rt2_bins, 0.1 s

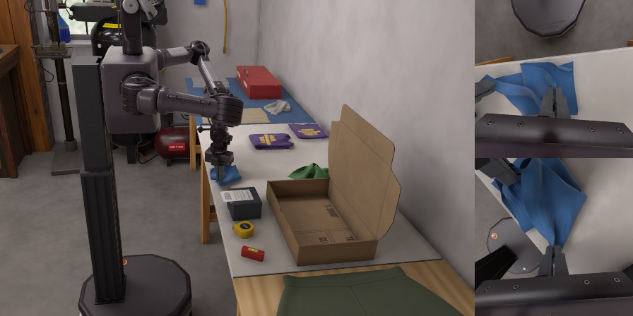R 380 -25 51, 6 10 -99, 85 -53 0, 2. L 399 107 58, 0 -17 -98, 22 96 -17, 3. Base. Camera 158 -1594 902, 17 89 -43, 99 -17 4

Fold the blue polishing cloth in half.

0 129 127 138 128 129 134 254 128 130 138 130 126 119 252 128 128 128
